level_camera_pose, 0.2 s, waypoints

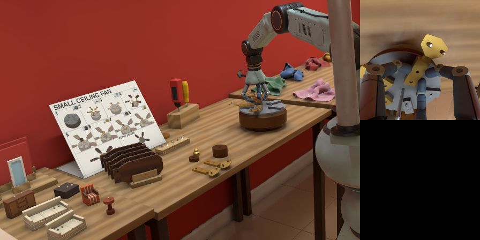R 299 518 1912, 5 100 8, 98 -6 21, 25, tips 0 -26 132, 13 12 130, -13 12 130. Base. Camera 617, -3 29 96, 99 11 0
R575630728505600508598494521025t500500500i500500500m500500500 B500500500

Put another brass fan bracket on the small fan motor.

R575630728505600508598494521034t500496500i506503500m494503500
